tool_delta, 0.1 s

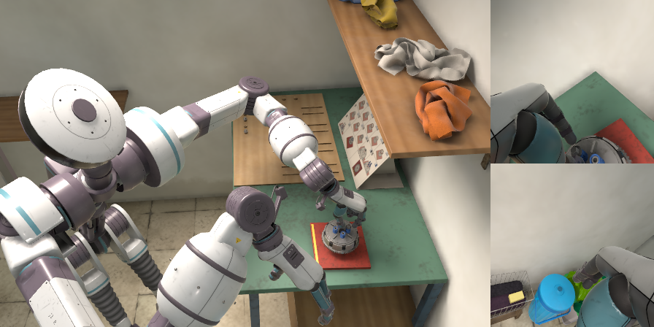R 84 893 507, 0 100 0, 75 0 -66, 119, tips 21 -14 152, 30 130 154, 6 130 155. L 306 1221 952, 3 100 -1, -100 3 1, 8, tips 22 -38 153, 23 -79 155, 9 -54 88. Base. Camera 1351, -3 69 72, 100 4 0

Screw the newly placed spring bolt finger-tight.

R500500500t500500500 L499498500497500516499t500500500i500500500m500500503
